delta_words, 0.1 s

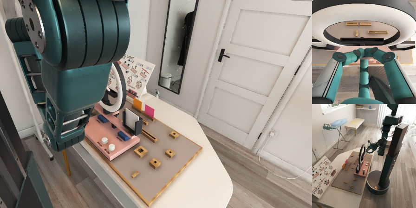R -221 238 590, 46 76 46, 39 29 -87, 3, tips 0 -6 152, 6 4 152, -14 8 152. Base. Camera 595, 6 51 86, 99 -11 0

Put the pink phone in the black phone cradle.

R right 2 away 1 tipaway 0 close 3t500513493i485492490m516490491 B500500500
